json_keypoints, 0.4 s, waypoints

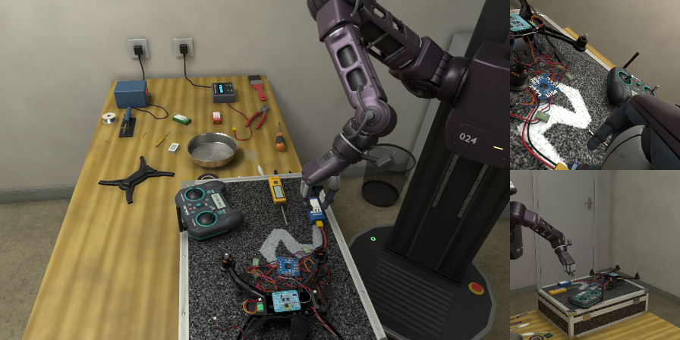R 474 -225 832, 6 8 -99, 70 -71 -2, 8, tips 12 25 104, 13 54 105, 5 37 62, -8 34 55, -18 33 50. Camera 988 -28 1345, -65 -44 -62, -58 81 3
{"arm": {"points": [466.6, -234.8, 951.2, 463.9, -214.8, 832.1, 483.4, -234.6, 831.6], "thumb": [12.4, 25.1, 104.1], "index": [13.1, 54.2, 105.5], "middle": [5.5, 36.8, 62.0], "ring": [-8.4, 33.8, 55.5], "little": [-18.2, 32.8, 50.3]}}

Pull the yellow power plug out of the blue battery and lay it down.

{"arm": {"points": [469.1, -222.6, 915.3, 466.3, -202.6, 796.2, 486.0, -222.5, 795.6], "thumb": [12.3, 24.9, 104.2], "index": [12.8, 54.5, 104.7], "ring": [-8.4, 33.8, 55.6], "little": [-18.0, 32.8, 50.5]}}
